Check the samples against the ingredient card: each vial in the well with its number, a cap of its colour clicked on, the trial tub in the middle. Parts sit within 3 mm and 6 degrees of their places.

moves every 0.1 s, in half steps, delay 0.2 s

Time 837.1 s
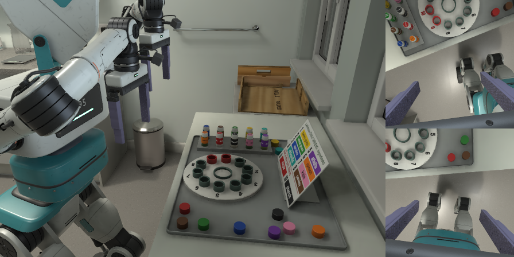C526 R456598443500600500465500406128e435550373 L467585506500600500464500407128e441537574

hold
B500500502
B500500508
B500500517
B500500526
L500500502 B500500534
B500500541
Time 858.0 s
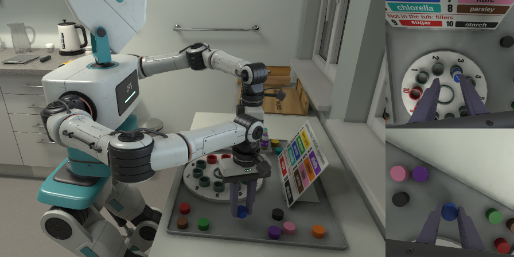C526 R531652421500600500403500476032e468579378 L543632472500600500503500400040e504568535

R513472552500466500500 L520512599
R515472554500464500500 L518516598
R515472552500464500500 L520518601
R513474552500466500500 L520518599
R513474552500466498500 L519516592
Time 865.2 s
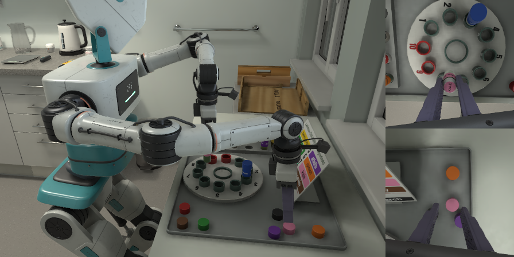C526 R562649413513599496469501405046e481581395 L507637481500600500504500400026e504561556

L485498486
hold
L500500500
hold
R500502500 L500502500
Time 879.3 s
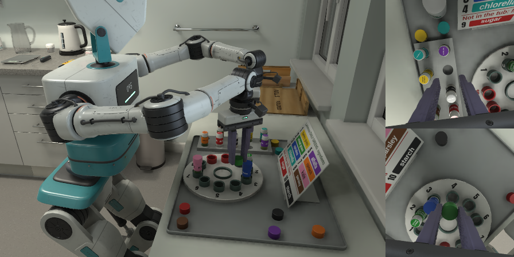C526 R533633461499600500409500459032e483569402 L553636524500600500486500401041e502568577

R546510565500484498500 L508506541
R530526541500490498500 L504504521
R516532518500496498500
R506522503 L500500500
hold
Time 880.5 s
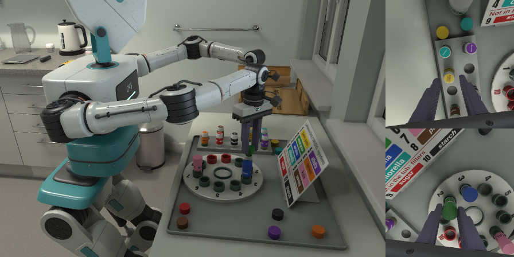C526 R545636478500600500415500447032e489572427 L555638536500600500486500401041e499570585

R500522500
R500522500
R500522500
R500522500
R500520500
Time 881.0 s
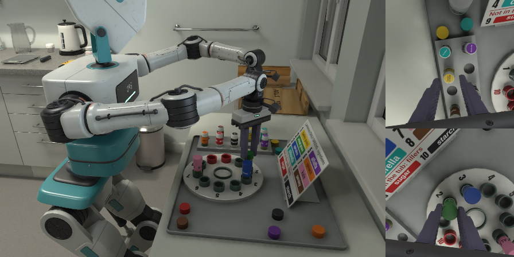C526 R544642479500600500415500447032e490575427 L555638536500600500486500401041e499570585

R500528500
R500532500
R498532500
R500528500 L504502502
R500512500
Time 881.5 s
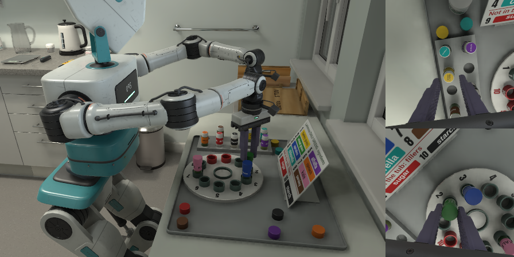C526 R544643479501600500415501447032e490576427 L555638536500600500486500401041e499570585

R500496500
R500482500 L502500498
R500472500
R498480500
R500492500
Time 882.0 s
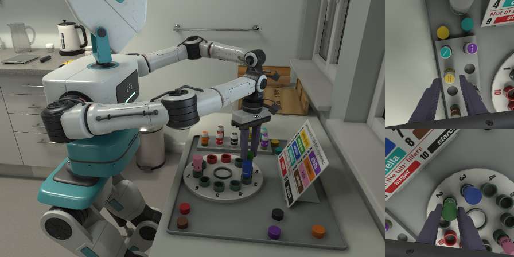C526 R544641479500600500415500447032e490575427 L555638536500600500486500401041e499570586

hold
hold
R500506500 L498520500
R500514500 L500538500
R500518500 L500548502
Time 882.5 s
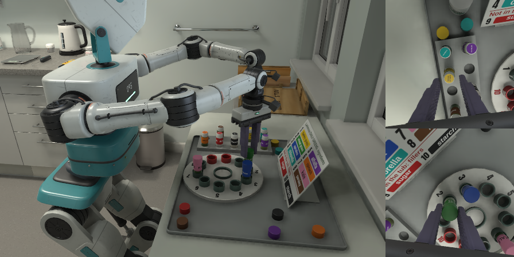C526 R544639479500600500415500447032e490574427 L555638536500600500486500401041e499570585

R500516500 L500546500
R500512500 L498532500
R500508500 L500518500
hold
L500502500
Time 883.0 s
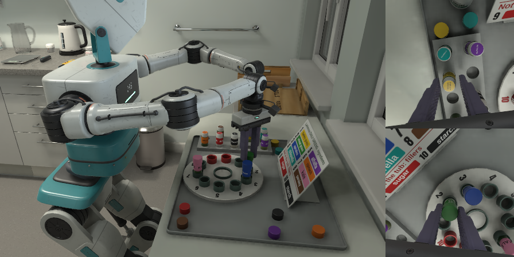C526 R544643479500600500415500447032e490576427 L555649536500600500486500401041e499575586

R500502500500500500510 L500500500500500500480
R500500500500500500508 L500500500
hold
hold
hold
hold
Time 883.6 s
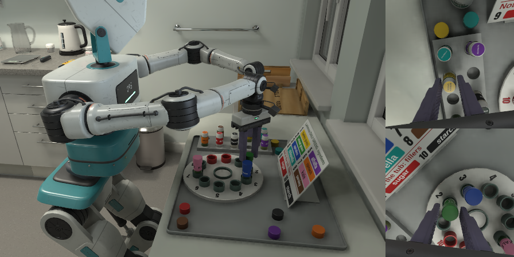C526 R544644479500600500415500447042e490576427 L555649537500600500486500401027e499575586

L500498500
R500488500 L500488500500500500494
R500474498 L498478496
R504458484500494500500 L494470481
R509452467498488498506 L488468463
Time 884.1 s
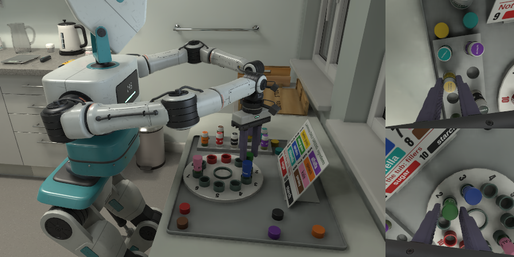C526 R544642479500600500415500447040e490575427 L555648537500600500486500401026e499575586

R516466441496478498500 L478470437
R520488420494470497500 L470476421
R525506410494468495500 L467480410
R525518408495466493500 L467482410e513480449
R525526408495466493500 L469484410
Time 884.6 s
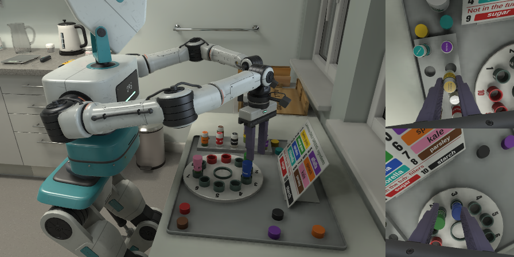C526 R548634464503600497427500432046e488571420 L550640521500600500486500401026e501571580

R523530410494466495500 L469484412
R523534410496466496500 L470488417
R525536410497468494500 L473492429
R522536418497470494500 L481500446498500502500
R519538430497474494500 L488506465
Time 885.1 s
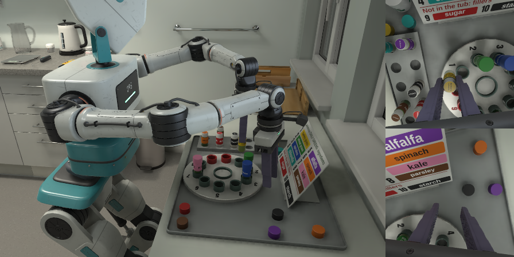C526 R555642439509599495452500412046e485575405 L541636497500600500486500401026e505567564

R515534453496482496500 L494506483
R507528473498490498500
R503514488
R500504496500498498500
R500500502
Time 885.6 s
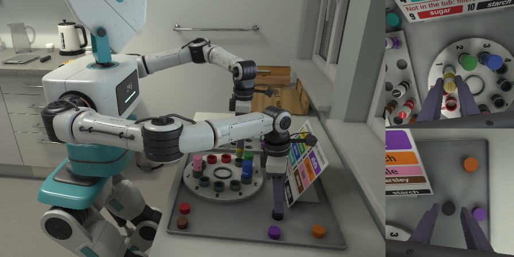C526 R559651425514599496469500405046e482580396 L539637491499600499486499401026e506568558

hold
hold
R500500500
L502506500
L502520500
L502528500
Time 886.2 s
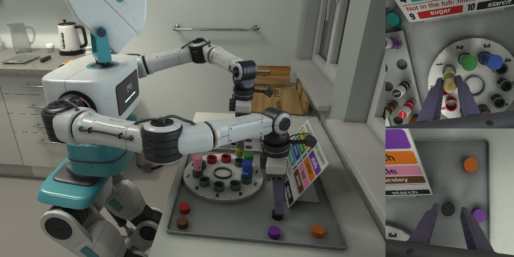C526 R559651425515599496469500405046e481580396 L539637491499600499486499401026e506568558

L500526498
L500522500
L500522500
L500522500
L500516500
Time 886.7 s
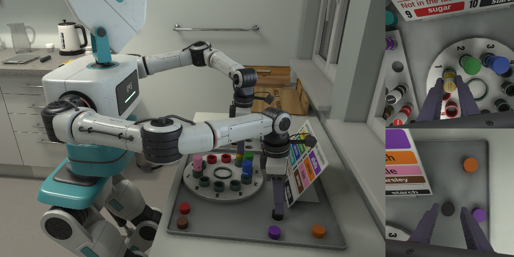C526 R559651425515599496469500405046e481580396 L539643491499600499486499401026e506571558

L500508500500500498510
L500502500500500498508
hold
hold
L500492500
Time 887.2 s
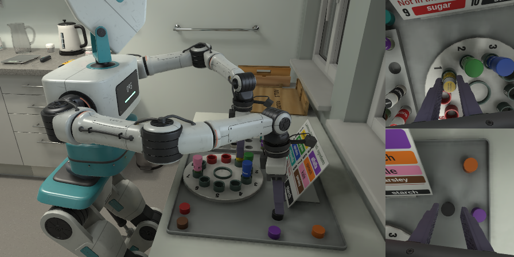C526 R559651425515599496469500405046e481580396 L539646491500600499486499401036e507572558

L500480500
L500462504
L501442510
L499440526500500502506
L499456552e488472543
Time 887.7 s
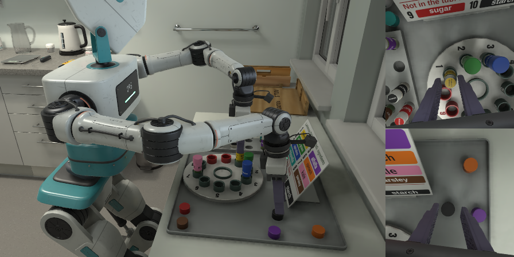C526 R559651425515599496469500405046e481580396 L539640492500600499486499401034e506570559

L498482576
L499504590
L499518592
L497524586502500500500
L497522570
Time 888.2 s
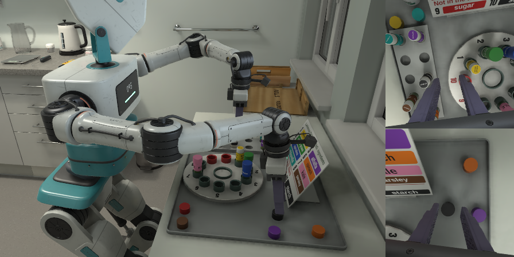C526 R559651425515599496469500405046e481580396 L539634510500600499486499401040e502565573

L499514550
L499508528
L499504512
hold
hold
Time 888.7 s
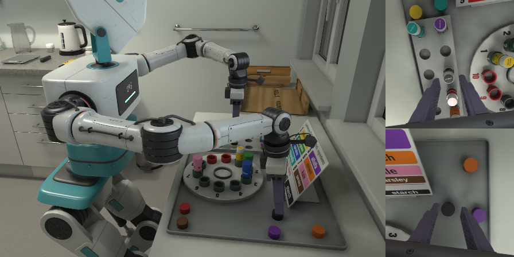C526 R559651425515599496469500405046e481580396 L539638524500600500486499401040e498569587

L500518500
L500536502
L500546502
L500544500
L500532500
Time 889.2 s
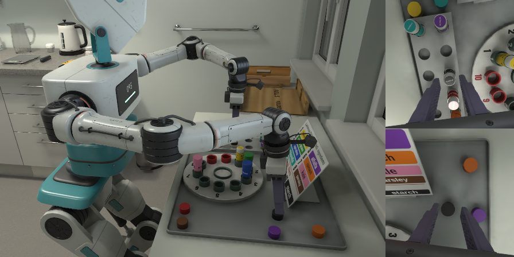C526 R559651425515599496469500405046e481580396 L538643524500600500486500401040e498571587

L500518500
L500508500
hold
hold
L500500500500500500480
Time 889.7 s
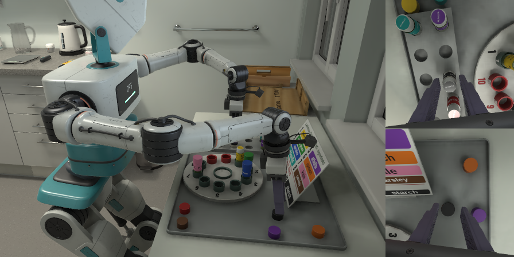C526 R559651425515599496469500405046e481580396 L538649524500600500486500401040e498574587

hold
hold
hold
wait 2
L502494500e498490500
L502482500500500500493
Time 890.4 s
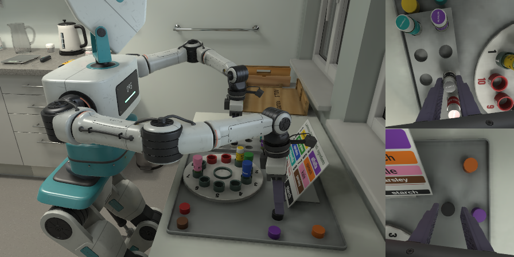C526 R559651425515599496469500405046e481580396 L538649524500600500486500401026e498574587

L495468487500500500504
L487462469
L477460447
L469464426
L466470416
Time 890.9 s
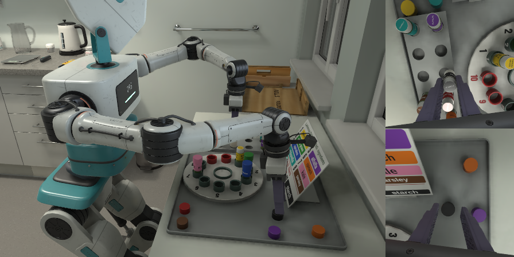C526 R559651425515599496469500405046e481581396 L537642520500600500486500401026e499570585

L468478420
L474486435e511484453
L483498454498500500500
L489504473
hold
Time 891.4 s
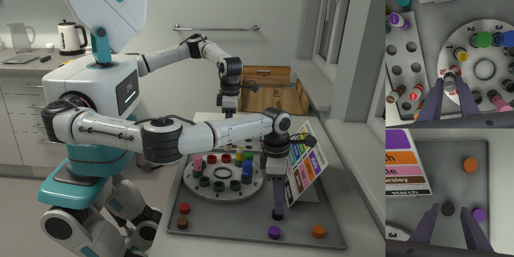C526 R559651425515599496469500405046e481580396 L529636500500600500486500401026e503566571

hold
hold
L500514500
L498526500
L498528500
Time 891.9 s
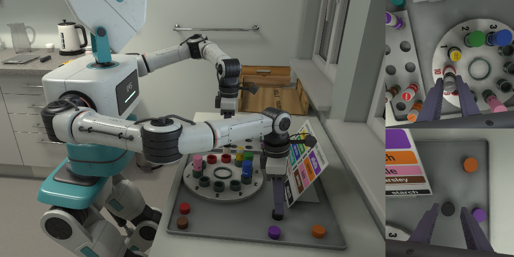C526 R559651425515599496469500405046e481580396 L528637498500600500486500401026e504566569

L500524500
L500524502
L500524500
L502518500
L500510500500500500510
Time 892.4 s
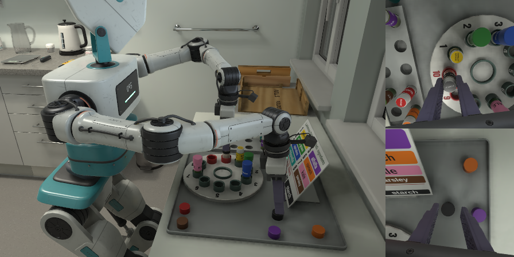C526 R559651425515599496469500405046e481580396 L528644498500600500486500401026e504569569

L500504500500500500508
hold
hold
hold
hold
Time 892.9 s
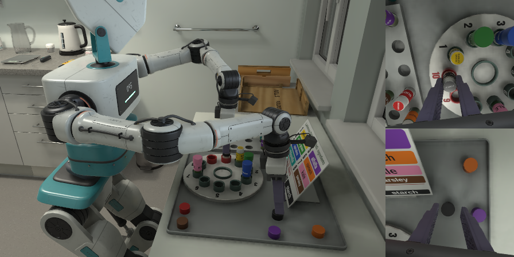C526 R559651425515599496469500405046e481580396 L528646498500600500486500401030e505570569

L500498500
L500488500
L500476500
L500456504
L499440512500500500506
L497444530
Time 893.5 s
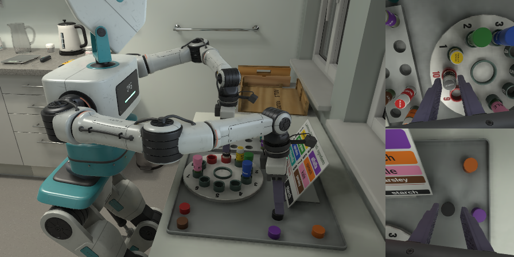C526 R559651425515599496469500405046e481580396 L528644498500600500486500401034e504569569

L493462550
L489490569e475492564
L487512583
L490522581
L491522571
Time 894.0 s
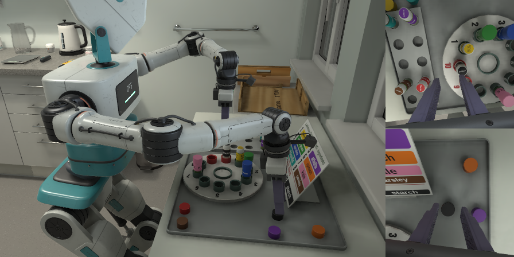C526 R559651425515599496469501405046e481580396 L526633508500600499486499401040e500564579

L493518552
L494512536
L496506518
L499502506
hold
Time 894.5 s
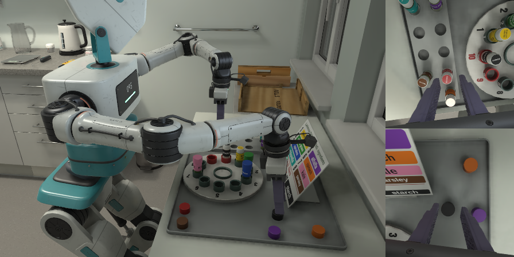C526 R559651425515599496469500405046e481580396 L524637525500600499486499401040e493568594

hold
L500520500
L500538500
L500546500
L500544500e502512502
L500532500
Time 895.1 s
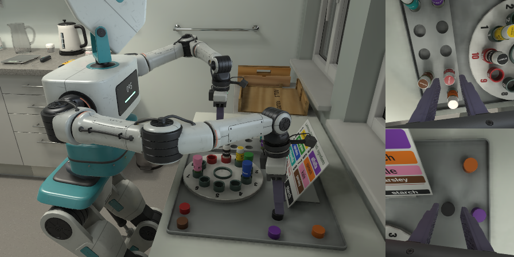C526 R559651425515599496469500405046e481580396 L524642526500600500486500401040e493570595

L500518500
L500508500
hold
hold
L500500500500500500480
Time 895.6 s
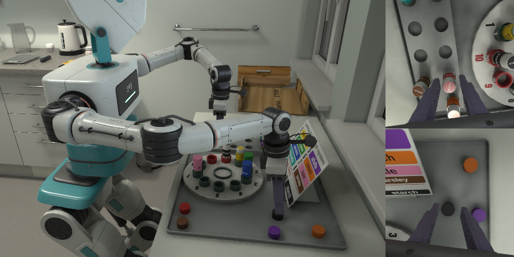C526 R559651425515599496469500405046e481580396 L524649526500600500486500401040e494572594

hold
hold
hold
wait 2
L500492500
L500480500500500500493
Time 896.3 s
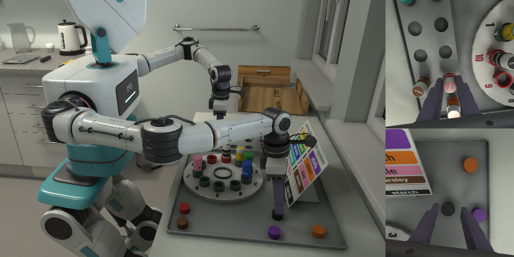C526 R559651425515599496469500405046e481580396 L524649526500600500486500401026e494573594

L497468488500500500504
L490462465
L480462438
L472464417
L471470409e527472428
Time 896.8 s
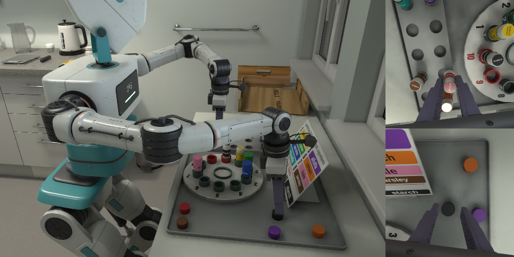C526 R559651425515599496469500405046e481580396 L522642521500600500486500401026e495570592

L473478413
L477488427
L483498450
L489504473
L497502488
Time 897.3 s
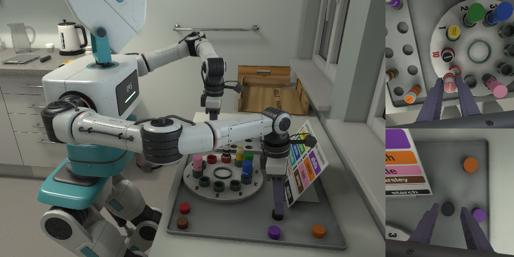C526 R559651425515599496469500405046e481580396 L515636499499600500486500401026e502564573

hold
hold
hold
L500514502
L500528502
L500528502
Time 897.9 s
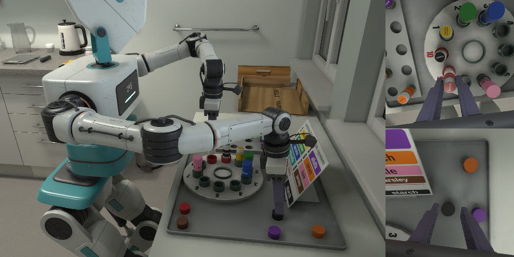C526 R559651425515599496469500405046e481580396 L514637496499600500486500401026e503564570

L500524502
L500524500
L500524500
L500518500
L500510500500500500510
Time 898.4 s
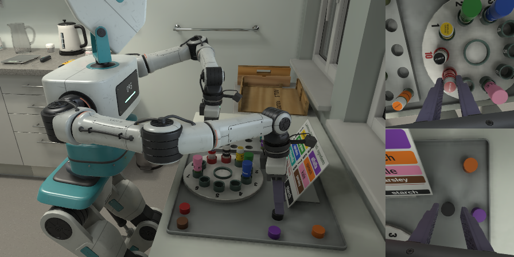C526 R559651425515599496469500405046e481580396 L514644497499600500486500401026e504568571

L500504500500500500508
hold
hold
L500498500
L500488500
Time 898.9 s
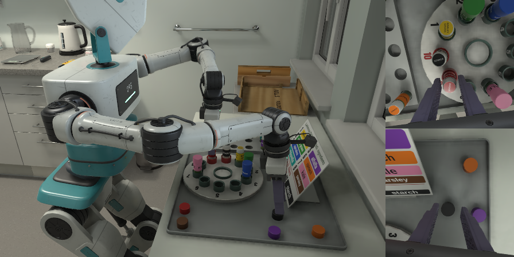C526 R559651425515599496469500405046e481580396 L514646497499600500486500401034e504569570

L500472500
L501452506e491472507
L504438517500500500506e486466517
L512444541
L517464568
